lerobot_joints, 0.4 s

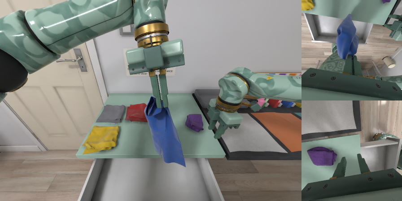R joints 127 49 -112 104 -109 97 -73, 542 -253 857, 0 0 -100, -100 -9 0, 34. L joints 128 9 -79 77 -96 129 27, 456 -27 1060, -33 -17 -93, -6 -98 20, 4. Torso joints 165. Base. Head 0 34. Camera 238 0 1214, 82 0 -57, 0 -100 0
{"right_j1.pos": 127.1, "right_j2.pos": 48.8, "right_j3.pos": -111.6, "right_j4.pos": 104.1, "right_j5.pos": -108.6, "right_j6.pos": 97.0, "right_j7.pos": -72.7, "right_grip.pos": 31, "left_j1.pos": 128.2, "left_j2.pos": 8.7, "left_j3.pos": -79.1, "left_j4.pos": 76.7, "left_j5.pos": -96.4, "left_j6.pos": 128.5, "left_j7.pos": 27.2, "left_grip.pos": 3, "t1.pos": 165.3, "forward.pos": 0.0, "left.pos": 0.0, "turn_left.pos": 0.0, "pan.pos": -0.1, "tilt.pos": 34.5}

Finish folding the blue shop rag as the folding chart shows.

{"right_j1.pos": 127.6, "right_j2.pos": 50.7, "right_j3.pos": -112.4, "right_j4.pos": 103.6, "right_j5.pos": -109.0, "right_j6.pos": 97.3, "right_j7.pos": -75.2, "right_grip.pos": 31, "left_j1.pos": 124.9, "left_j2.pos": 9.2, "left_j3.pos": -75.7, "left_j4.pos": 90.1, "left_j5.pos": -102.5, "left_j6.pos": 116.5, "left_j7.pos": 43.0, "left_grip.pos": 2, "t1.pos": 165.3, "forward.pos": -0.1, "left.pos": 0.0, "turn_left.pos": 0.0, "pan.pos": -0.1, "tilt.pos": 34.6}
